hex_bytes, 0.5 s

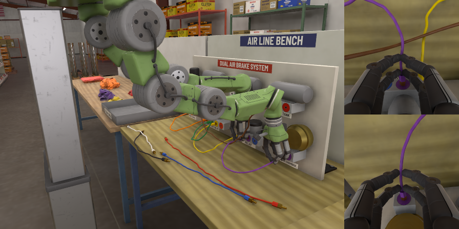R 391 473 935, 17 98 5, -34 1 94, 3, tips 19 -11 145, 18 8 145, -18 9 145, -18 -8 145. L 292 463 1140, -2 100 -1, -36 0 93, 0, tips 19 4 147, 18 -8 149, -18 -8 149, -18 9 149. Base. Camera 1360, -1 28 96, 100 4 0

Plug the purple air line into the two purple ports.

79A8057EF7FF7F8800FFF80080E7F980080080080080080080080080079B80E7D28007F8800FFF7FA7D47E180084C7C080084B7C08007B37C07F3800800
